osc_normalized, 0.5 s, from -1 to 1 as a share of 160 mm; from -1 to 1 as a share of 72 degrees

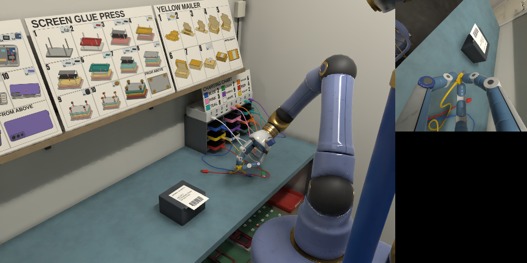R 417 -132 119, 24 75 -61, 92 2 38, 13, tips 0 -17 146, 9 5 144, -13 8 146. Base. Camera -130 736 759, 59 -67 -45, -75 -66 0

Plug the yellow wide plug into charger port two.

[0.278, -0.485, 0.319, -0.064, 0.041, -0.414, 1.00, 0.000, 0.007, -0.007, -0.012, -0.006, -0.013, 0.015, -0.003, -0.006, 0.000, 0.000, 0.000]
